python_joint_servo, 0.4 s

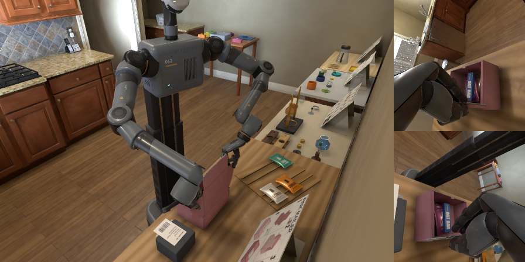R joints 51 45 -58 62 112 -90 -147, 550 -218 187, 15 37 -92, -92 38 0, 12, tips 16 28 124, 24 54 125, 6 61 125, -13 40 67. L joints 44 56 -73 112 87 -37 -78, 460 42 187, 36 -20 -91, 50 86 0, 4, tips 17 -33 123, 24 -49 123, 6 -59 125, -13 -40 65. Torso joints 875. Base. Camera 1124 -607 971, -69 48 -54, 58 82 -2
right.servo_j([0.881, 0.779, -1.013, 1.077, 1.947, -1.571, -2.571])
right.gripper.move(0.012)
right.move_thumb(0.016, 0.028, 0.124)
right.move_index(0.024, 0.054, 0.125)
right.move_middle(0.006, 0.061, 0.125)
right.move_ring(-0.013, 0.040, 0.067)
left.servo_j([0.766, 0.973, -1.274, 1.953, 1.522, -0.649, -1.368])
left.gripper.move(0.004)
left.move_thumb(0.017, -0.033, 0.123)
left.move_index(0.024, -0.049, 0.123)
left.move_middle(0.006, -0.059, 0.125)
left.move_ring(-0.013, -0.040, 0.065)
torso.move(0.875)
base.move(0.000, 0.000, 0.000)

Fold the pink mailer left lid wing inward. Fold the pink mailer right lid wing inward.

right.servo_j([0.782, 0.926, -0.995, 1.328, 1.998, -1.347, -2.325])
right.gripper.move(0.000)
right.move_thumb(0.019, 0.048, 0.119)
right.move_index(0.024, 0.049, 0.122)
right.move_middle(0.006, 0.052, 0.121)
right.move_ring(-0.013, 0.040, 0.064)
left.servo_j([0.650, 0.961, -1.277, 2.043, 1.022, -0.564, -0.822])
left.gripper.move(0.000)
left.move_thumb(0.019, -0.050, 0.118)
left.move_index(0.024, -0.042, 0.121)
left.move_middle(0.006, -0.049, 0.120)
left.move_ring(-0.013, -0.040, 0.061)
